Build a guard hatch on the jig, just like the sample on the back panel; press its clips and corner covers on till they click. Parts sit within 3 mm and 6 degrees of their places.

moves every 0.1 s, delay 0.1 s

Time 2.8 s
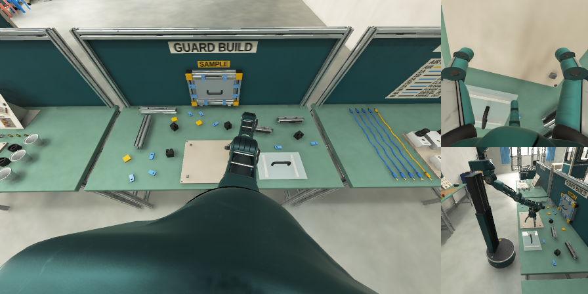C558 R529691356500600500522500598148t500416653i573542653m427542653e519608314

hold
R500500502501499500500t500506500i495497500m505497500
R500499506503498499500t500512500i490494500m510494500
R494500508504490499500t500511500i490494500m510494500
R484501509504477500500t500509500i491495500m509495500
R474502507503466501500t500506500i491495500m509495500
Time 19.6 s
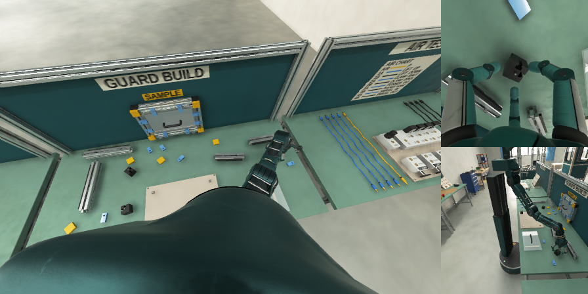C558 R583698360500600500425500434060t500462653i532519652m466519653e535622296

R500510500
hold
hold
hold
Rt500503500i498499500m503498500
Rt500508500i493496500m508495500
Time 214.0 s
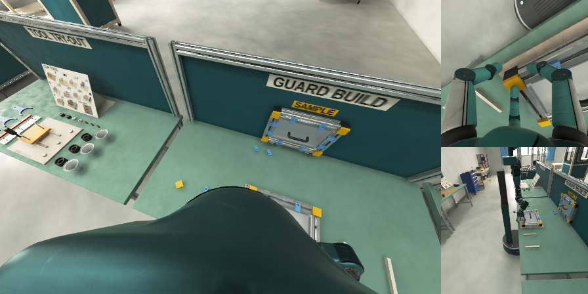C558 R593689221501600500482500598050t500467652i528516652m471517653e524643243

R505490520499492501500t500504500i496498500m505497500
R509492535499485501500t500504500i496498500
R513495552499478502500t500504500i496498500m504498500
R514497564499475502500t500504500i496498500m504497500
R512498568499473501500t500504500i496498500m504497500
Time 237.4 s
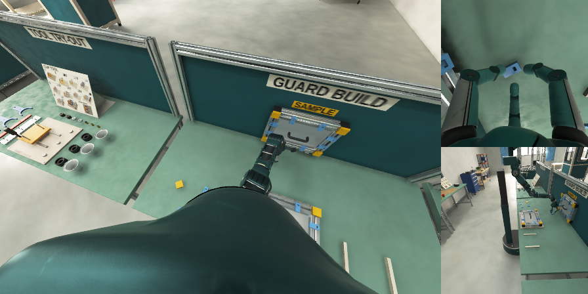C558 R576698358500600500424500434038t500473652i524514652m477514652e530627291

R499518500
R500513500
R500508500
hold
hold
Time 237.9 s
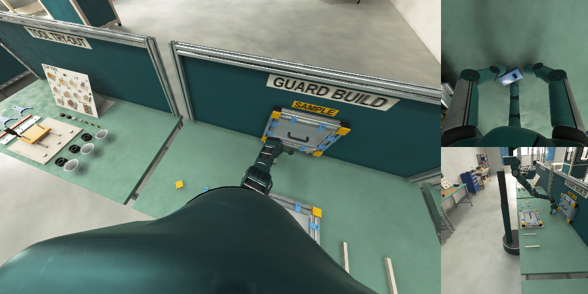C558 R575706359500600500424500436038t500473652i524514652m477514652e531625293

hold
Rt500505500i496497500m504498500
Rt500511500i491495500m509495500
Rt500502499i497498499m503498499
Rt500506498i492495497m508495497
Rt500509496i489493494m512493494
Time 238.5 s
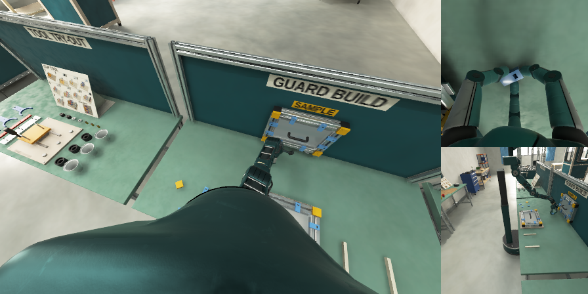C558 R575705359500600500424500436026t500479652i518510652m481511652e531625293

Rt500511496i488493494m513492494
R500497500t500508497i491495496m510494496
R500491500t500506498i495497498m507496497
R499481498
R497468493
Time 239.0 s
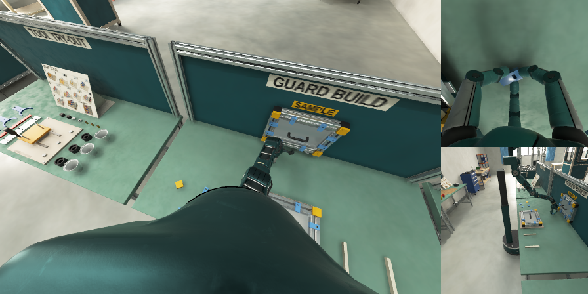C558 R575703358500600500423500436022t500480652i516509651m483510652e529627291

R494461484499501500500t500507497i494496497m508495496
R490461472499502500500t500508496i492495496m509494495
R493471481t500510496i491494496m510493495
R503486509500499500500t500510495i490494495m511493494
R509498527i491494495m511493494
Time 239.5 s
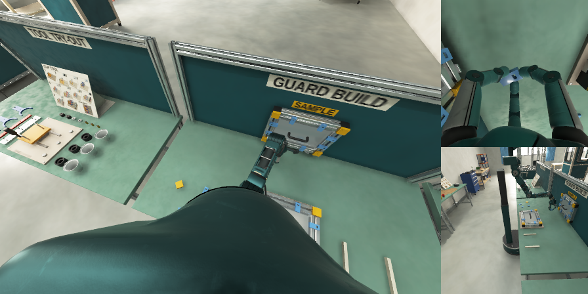C558 R573685351501600500422501437021t500480652i515509651m483510651e526633285

R508504523499499501500t500509496i492495496m510494495
R504505511i491494495m511493494
Rt500508497i493495497m509494496
Rt500506498i495497498m507495497
Rm507495497
